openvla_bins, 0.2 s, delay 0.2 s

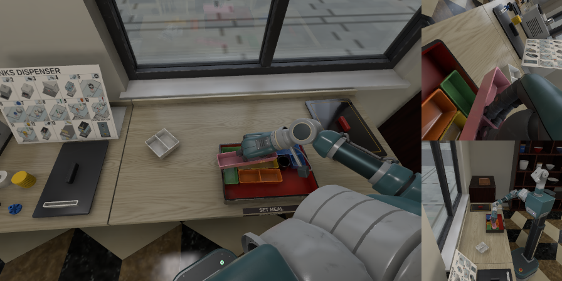R 124 56 681, -14 28 95, -98 9 -18, 0, tips 15 38 124, 23 51 126, 6 52 125, -10 42 56, -22 42 51. Base. Head -29 56. Camera 701, 0 -56 -83

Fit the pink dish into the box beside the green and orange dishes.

136 151 117 128 131 134 0 128 128 128 128 128 128 128 128 128 128 128 128 128 128 128 128 128 128 128 128
